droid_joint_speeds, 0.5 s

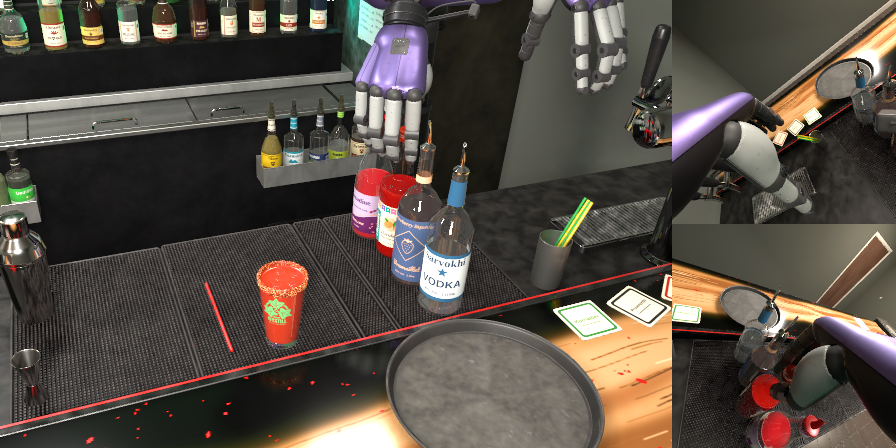R joints -49 138 39 133 61 -72 131, 644 -358 273, 5 6 -100, 80 -59 0, 24, tips 26 51 217, 37 100 220, 7 102 219, -22 95 213, -48 99 191. L joints 100 15 -83 110 -116 98 -88, 664 -42 427, 0 0 -100, -100 0 0, 168, tips 26 18 216, 37 -182 218, 7 -183 219, -22 -184 213, -49 -181 180. Torso joints 787. Camera 1722 -982 865, -77 34 -54, 37 93 5

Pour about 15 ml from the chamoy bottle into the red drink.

[0.01, -0.01, 0.00, 0.00, 0.01, 0.00, -0.02, 1.00, 0.000, -0.003, 0.000, 0.001, 0.004, 0.001, 0.000, -0.007, -0.006, 0.000, 0.000, 0.000, 0.000, 0.000, 0.000, 0.00, 0.00, 0.00, -0.01, 0.00, 0.00, 0.00, 0.00, 0.000, 0.000, 0.000, 0.000, 0.000, 0.000, 0.000, 0.000, 0.000, 0.000, 0.000, 0.000, 0.000, 0.000, 0.000, 0.000]
